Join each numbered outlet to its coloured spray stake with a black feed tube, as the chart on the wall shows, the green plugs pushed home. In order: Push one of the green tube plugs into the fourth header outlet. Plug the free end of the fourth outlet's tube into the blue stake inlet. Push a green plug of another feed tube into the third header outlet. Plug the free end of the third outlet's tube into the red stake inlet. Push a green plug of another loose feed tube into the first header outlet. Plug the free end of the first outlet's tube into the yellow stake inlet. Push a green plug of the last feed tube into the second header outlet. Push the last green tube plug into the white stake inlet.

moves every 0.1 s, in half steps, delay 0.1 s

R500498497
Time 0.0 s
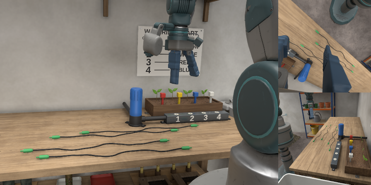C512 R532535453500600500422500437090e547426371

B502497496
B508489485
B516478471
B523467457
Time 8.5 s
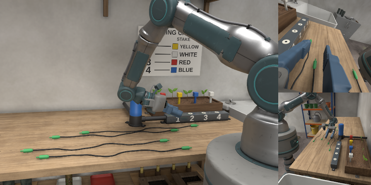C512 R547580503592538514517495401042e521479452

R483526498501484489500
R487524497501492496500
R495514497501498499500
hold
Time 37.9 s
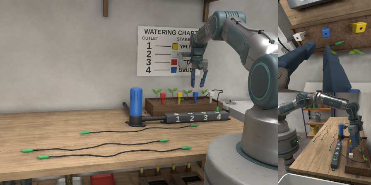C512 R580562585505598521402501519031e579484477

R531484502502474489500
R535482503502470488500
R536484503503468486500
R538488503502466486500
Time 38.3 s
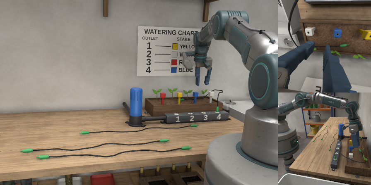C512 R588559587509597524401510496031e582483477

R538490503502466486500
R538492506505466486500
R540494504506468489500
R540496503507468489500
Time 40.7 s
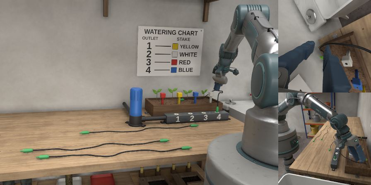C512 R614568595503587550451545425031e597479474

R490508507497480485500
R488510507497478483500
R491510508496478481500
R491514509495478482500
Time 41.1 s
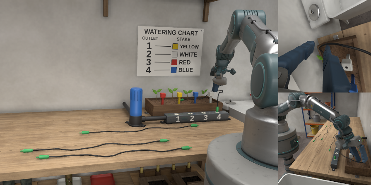C512 R612570597505588548466547418031e596483476

R493518510495480485500
R495520513498488490500
R494522513
R496520508
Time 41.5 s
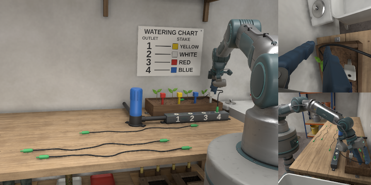C512 R611575601508588546480547414031e594493479

R499512504503500501483
R501500508
R501494510500500500500
hold
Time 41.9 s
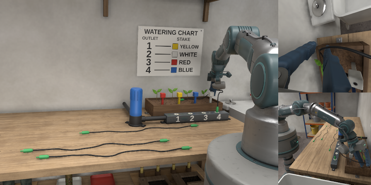C512 R612577603507588546480547414014e595499481

R499494498
hold
R499494496502500499486
hold
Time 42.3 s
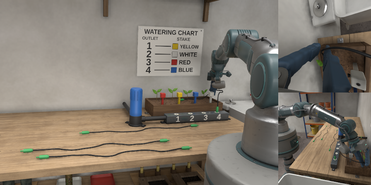C512 R612577604507588547480547414004e595499481

hold
hold
hold
hold
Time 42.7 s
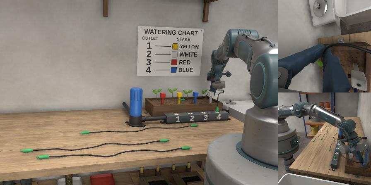C512 R612577604507588547480547414003e595499481

hold
R498496494
R497496492
hold
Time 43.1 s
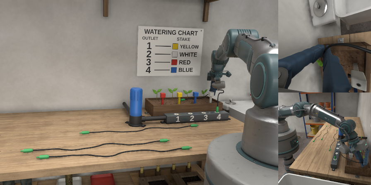C512 R612577603507588547480547414003e595499481

hold
R498496494
hold
hold
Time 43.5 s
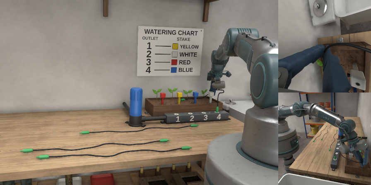C512 R611576603507588547480547414003e595498481

hold
hold
R494480489498498507500
R490460484495498515500
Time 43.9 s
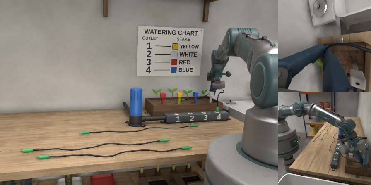C512 R611576603506588546480546414003e595497480

R484434474493496524500
R479424465491494530500
R476416453492494532500
R471418442491494530500
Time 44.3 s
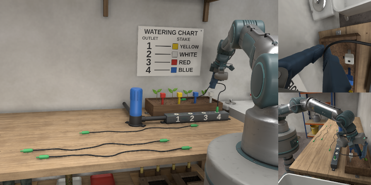C512 R607561597487590541474537411003e599488477

R467422433492494528500
R467432422491494526500
R464448417493496521500
R461458411494500514500
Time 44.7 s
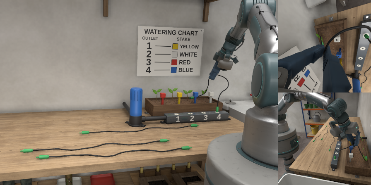C512 R601548582470588537471528409003e600467468

R460470409496502507500
R461480407497504503500
R464490406498504501500
R467496405498506499500
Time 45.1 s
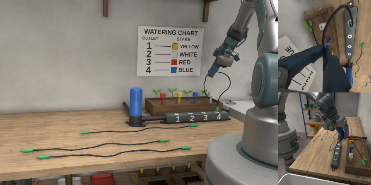C512 R594544565468588536468526409003e597452457

R474506405497506499500
R483514404499508498500
R497524406499510498500
R507532408499512496500
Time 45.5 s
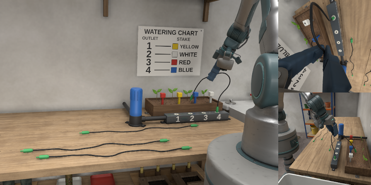C512 R589546545471588538463527411003e593439444

R516542414498512494500
R523548419500512494500
R526554425499512494500
R530558431499512494500
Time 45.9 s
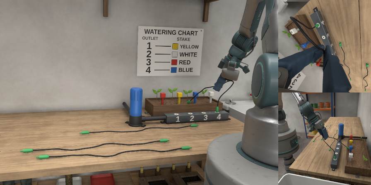C512 R594557526479589541455528415003e593432434

R529556441500512496500
R524550451500510496500
R516538464500506496500
R511528475500504496500
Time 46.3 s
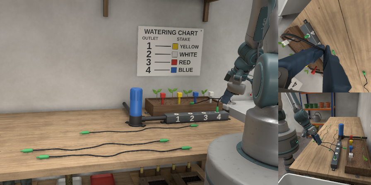C512 R599568515485589543450530419003e596433435

R505514485
hold
hold
R499498498
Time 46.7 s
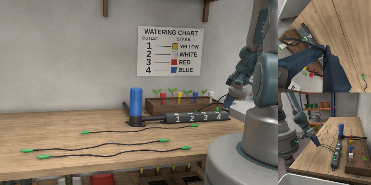C512 R600570514486589542449530419003e596434436

hold
hold
R499498498
hold
